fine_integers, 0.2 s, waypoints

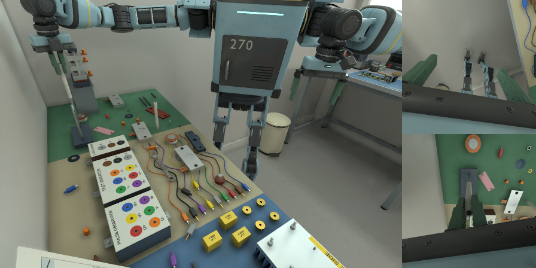R 368 -697 270, -1 -1 -100, -82 58 0, 12. L 393 180 268, 0 0 -100, 0 -100 0, 110. Base. Camera 1042 -83 529, -82 -10 -56, -15 99 4
36811,-69650,26975,14429,-27804,31,1179,39299,17985,26786,31412,10,2,11000,0,0,0

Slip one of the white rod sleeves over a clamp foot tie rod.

36802,-69652,23971,14432,-27807,30,0,39305,17969,26779,31414,10,-2,11000,-13,13,0
